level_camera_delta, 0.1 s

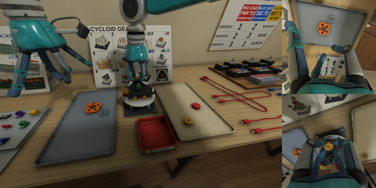R -17 188 353, 0 100 0, 60 1 -80, 23, tips 0 -19 124, 18 0 123, 0 18 123, -19 0 123. L -215 125 231, 0 100 -1, 88 0 -47, 22, tips 0 18 123, 92 0 112, 0 -18 123, -91 0 113. Base. Head -10 38. Camera 286, 0 62 79, 100 0 0

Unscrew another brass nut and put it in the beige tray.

R500501500500558500504t500498500i502500500m500502500r498500500 L500500500500500500501i504500496m500501500r496500496 B500500500
